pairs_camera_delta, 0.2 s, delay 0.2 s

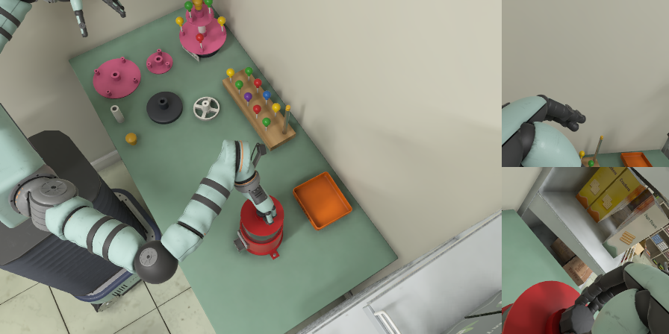R 32 111 1144, 0 40 92, 59 74 -32, 28, tips 12 19 104, 18 59 105, 3 59 105. L -342 -335 1025, 51 83 22, -81 55 -21, 81, tips 13 10 103, 18 -89 104, 3 -89 105. Camera 1335, 0 -39 -92

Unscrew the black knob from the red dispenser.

R: position x=-1 y=+0 z=+0 rotation rx=+0.1 ry=-16.4 rz=-38.2 grip=-20 thumb thumb_x=+4 thumb_y=+33 thumb_z=-13 index index_x=-1 index_y=-21 index_z=-8 middle middle_x=+1 middle_y=-11 middle_z=-3 | L: position x=-1 y=+1 z=-1 rotation rx=+0.0 ry=+0.1 rz=+0.0
